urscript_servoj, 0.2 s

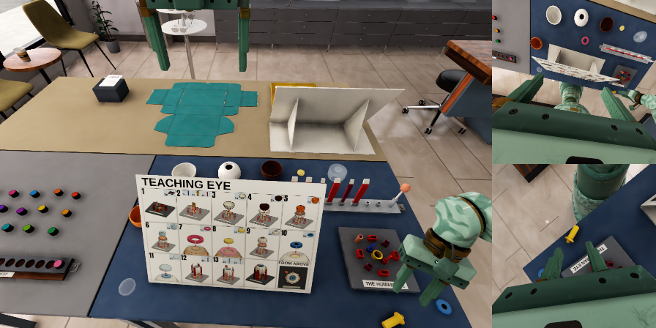R joints 47 72 -78 105 -115 92 28, 262 -358 94, -42 21 -88, 46 89 0, 44. L joints 130 17 -106 77 163 -115 95, 471 78 505, -1 0 -100, 0 -100 0, 110. Torso joints 424. Base. Camera 119 2 660, 67 2 -74, 3 -100 0
servoj([0.8153, 1.2594, -1.3527, 1.8264, -2.0132, 1.6141, 0.4802]) # right
rq_move(154) # right
servoj([2.2655, 0.2908, -1.8560, 1.3514, 2.8419, -2.0028, 1.6563]) # left
rq_move(0) # left
set_torso([0.424])
set_base([0.000, 0.000, 0.0000])

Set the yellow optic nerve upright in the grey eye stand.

servoj([0.6736, 1.3422, -1.2826, 1.8010, -1.7501, 1.4234, 0.6622]) # right
set_base([0.000, 0.000, 0.0001])
